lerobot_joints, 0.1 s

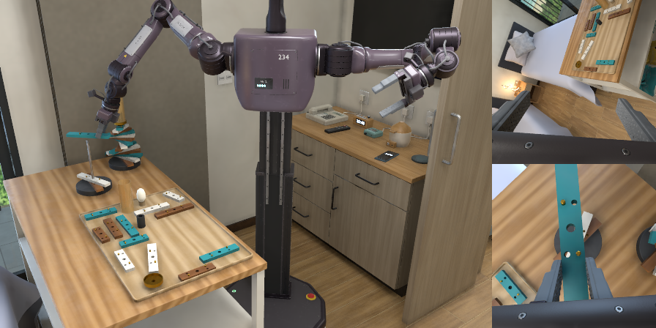R joints 50 139 -106 107 -28 -6 -27, 28 -710 261, 0 -42 -91, -100 2 0, 29. L joints 92 100 -70 107 -78 60 158, 387 332 537, 20 -84 -50, -55 33 -77, 110. Torso joints 930. Base. Camera 1786 101 951, -91 -11 -41, -12 99 0
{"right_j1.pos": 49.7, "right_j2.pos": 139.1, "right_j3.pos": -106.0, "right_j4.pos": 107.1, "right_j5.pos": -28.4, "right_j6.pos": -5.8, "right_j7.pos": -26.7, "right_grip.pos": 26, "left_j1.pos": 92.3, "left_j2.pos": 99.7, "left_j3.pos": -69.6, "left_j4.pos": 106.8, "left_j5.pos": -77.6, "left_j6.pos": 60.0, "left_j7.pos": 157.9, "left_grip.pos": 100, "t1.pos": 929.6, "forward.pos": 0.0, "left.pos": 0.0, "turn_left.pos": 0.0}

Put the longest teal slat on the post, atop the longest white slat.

{"right_j1.pos": 50.7, "right_j2.pos": 136.9, "right_j3.pos": -108.4, "right_j4.pos": 103.6, "right_j5.pos": -26.6, "right_j6.pos": -5.2, "right_j7.pos": -27.4, "right_grip.pos": 0, "left_j1.pos": 92.3, "left_j2.pos": 99.6, "left_j3.pos": -69.6, "left_j4.pos": 106.7, "left_j5.pos": -77.7, "left_j6.pos": 60.0, "left_j7.pos": 157.8, "left_grip.pos": 100, "t1.pos": 929.6, "forward.pos": 0.1, "left.pos": 0.0, "turn_left.pos": 0.0}
